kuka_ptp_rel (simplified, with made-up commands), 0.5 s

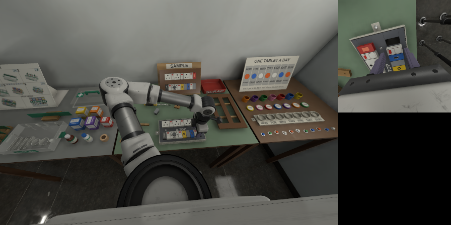R joints -32 95 103 131 94 77 -9, 545 -187 66, 0 1 -100, -100 -1 0, 52. Torso joints 668. Base. Head -4 53. Camera 244 -6 652, 61 -5 -79, -8 -100 0

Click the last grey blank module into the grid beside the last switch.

PTP_REL {A1 -9.85, A2 1.87, A3 -1.57, A4 -3.79, A5 -3.63, A6 -0.01, A7 22.02}
